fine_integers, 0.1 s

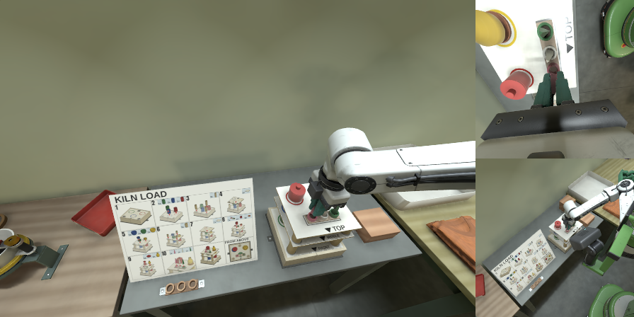R 723 -143 1030, 0 0 -100, -99 15 0, 12. Base. Camera 522 168 1488, 71 -23 -67, -31 -95 0
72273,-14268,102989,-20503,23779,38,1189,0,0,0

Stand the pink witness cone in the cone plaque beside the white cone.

72291,-14691,102995,-20499,23796,14,807,-6,-11,-2
